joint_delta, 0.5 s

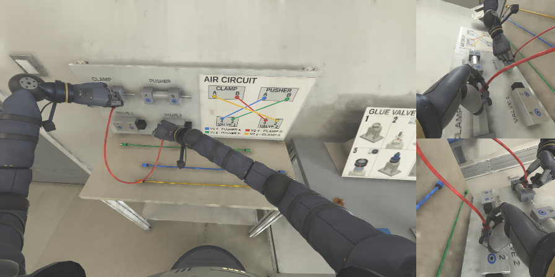R joints 44 -2 -63 69 31 -25 -34, 605 204 101, 65 23 -72, 4 94 34, 3, tips 18 34 106, 19 58 108, 6 46 62, -10 44 55, -22 42 50. L joints 36 47 -5 84 92 -80 -96, 608 353 262, 64 -13 -76, 4 99 -14, 3, tips 17 -34 106, 18 -58 108, 6 -45 62, -10 -43 56, -22 -42 51. Torso joints 795. Base. Camera 127 1 652, 64 1 -77, 2 -100 0

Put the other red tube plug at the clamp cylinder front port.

R514503493487523509492497t500509496i502490493m500500500r500500500l500499500 L514494492480496498490497t500492496i502509495m500499499r500499499l500500500
